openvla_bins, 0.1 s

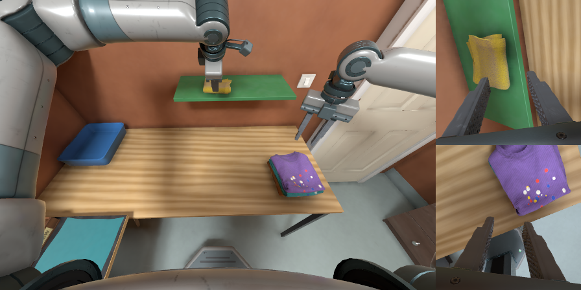R 320 -23 528, 0 66 76, 86 38 -33, 44. L -9 -248 557, 1 4 100, -2 100 -4, 56. Base. Head 0 49. Camera 756, 0 -66 -75

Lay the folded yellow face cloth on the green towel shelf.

128 128 127 128 128 128 101 123 136 121 121 128 125 121 128 128 128 128 128
